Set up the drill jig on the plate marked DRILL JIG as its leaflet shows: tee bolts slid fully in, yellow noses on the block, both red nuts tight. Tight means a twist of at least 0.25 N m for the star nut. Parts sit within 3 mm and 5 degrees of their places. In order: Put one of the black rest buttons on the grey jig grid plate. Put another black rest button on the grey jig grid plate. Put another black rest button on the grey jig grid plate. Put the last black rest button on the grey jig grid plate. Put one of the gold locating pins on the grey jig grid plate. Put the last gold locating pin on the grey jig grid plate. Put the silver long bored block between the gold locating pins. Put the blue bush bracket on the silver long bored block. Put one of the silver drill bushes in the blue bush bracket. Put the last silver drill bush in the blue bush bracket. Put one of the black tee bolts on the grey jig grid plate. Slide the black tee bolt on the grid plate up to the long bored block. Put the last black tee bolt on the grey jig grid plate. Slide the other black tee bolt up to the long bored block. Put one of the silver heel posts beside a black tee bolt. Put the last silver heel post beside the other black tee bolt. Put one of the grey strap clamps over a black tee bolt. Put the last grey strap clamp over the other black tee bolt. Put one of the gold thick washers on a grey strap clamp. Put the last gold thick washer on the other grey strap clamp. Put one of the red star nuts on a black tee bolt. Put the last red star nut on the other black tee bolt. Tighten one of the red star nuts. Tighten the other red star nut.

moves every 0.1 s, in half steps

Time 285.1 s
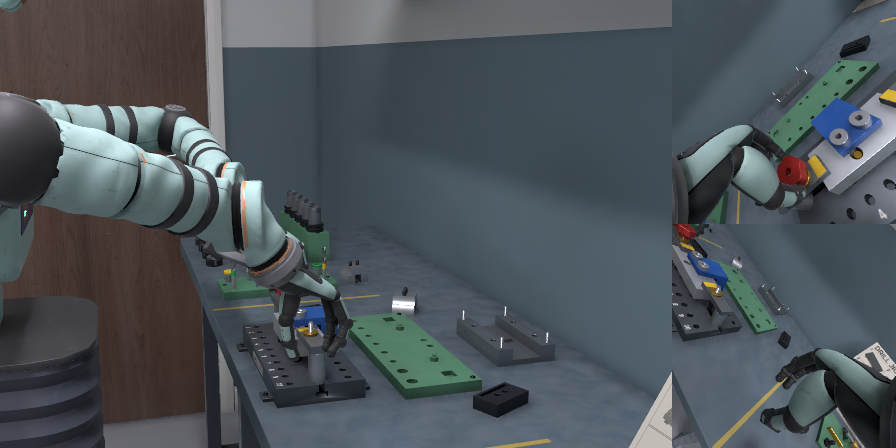C511 R492585481500600500586500550036t513515605i520563606m505564605e430516413 L477594585500600500406501466022t512485604i512437605m506463555e420531641

Lt500502500i500498500
Lt500502500i500498500
L498498501500502500500t500503500i500497500
Lt500503500i500497500
Lt500503500m500500502
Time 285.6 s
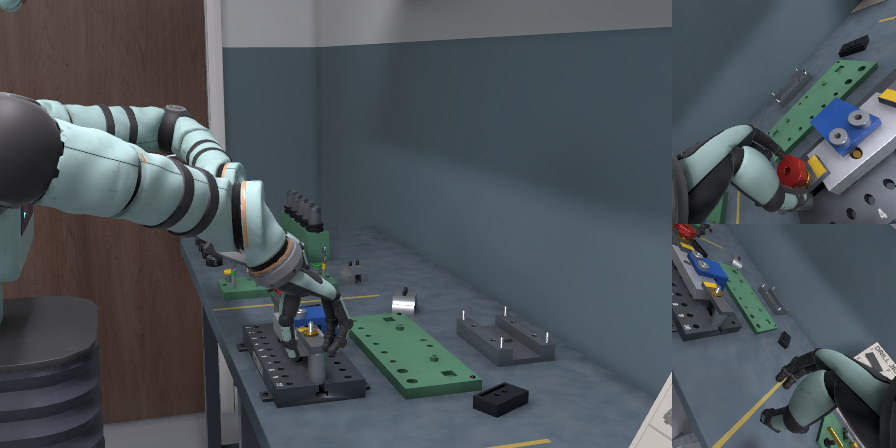C511 R492585481500600500586500550036t513515605i520563606m505564605e430516413 L478594585500600500406500467027t512488604i512433605m506463555e420531641

L496496502i500498500m500500504
Rt500497500i499504500m500496498 Lm500500505
Rt500490501i498512501m499483489 Lt501501500m500500504
Rt500481500i496520499m499477476 Lm500500503
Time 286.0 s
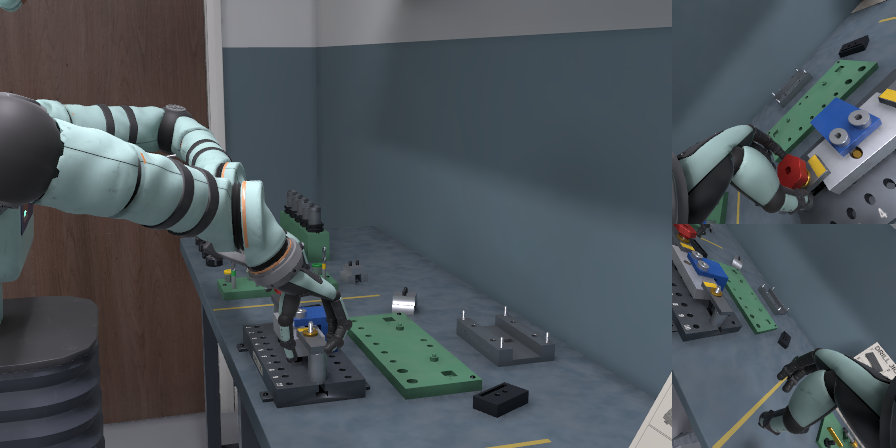C511 R492585481500600500586500550040t513509605i519571607m505553599e430516413 L477594585500600500406500467029t512490604i512432605m506464560e420531641

Rt500478499i495521498m500479463
Rt500484498i495514497m501489472
Rt500491498m501496485 Lm500500501
Rm500499494
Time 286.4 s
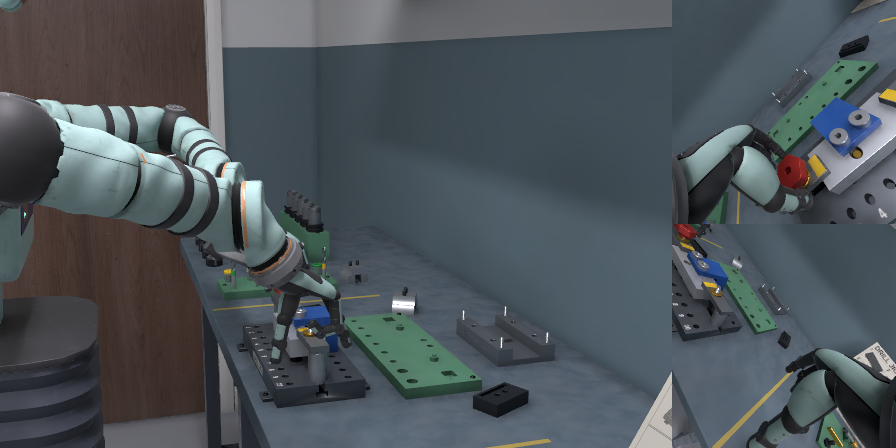C511 R492585481500600500586500550060t513490603i513589604m505536566e430516413 L477594585500600500406500467030t513490604i512432605m506464562e420531641

Rm500500496
hold
hold
hold
R497498499t500502501i499498501 L496494502
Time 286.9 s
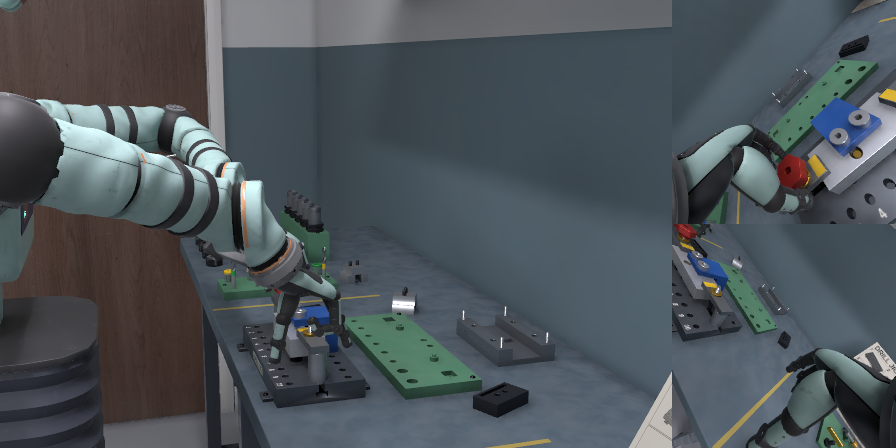C511 R492585481500600500586500550061t513490603i513589604m505537563e430516413 L477594585500600500406500467030t513490604i512432605m506464562e420531641

R501508484500496500500t500511502i499488502 L496476505500502500500
R503518467500492500500t500516501i500483501 L491458514500504500500
R505530448500486500500 L476460542500508500500e462468540
R506540434500482500500t500509500i500497500 L460472570498512501500e433472562
